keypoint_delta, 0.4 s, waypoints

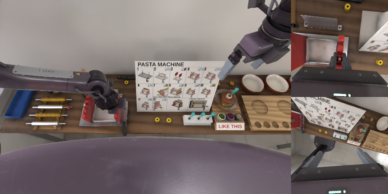R 277 331 258, 0 100 0, 94 0 34, 110. L -146 663 280, 0 97 26, 100 1 -1, 16. Base. Head 0 63. Camera 768, 0 89 45, 100 0 0

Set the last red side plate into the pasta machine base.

R500500500500500500500500500 L501502499482500501514500500 B500500500
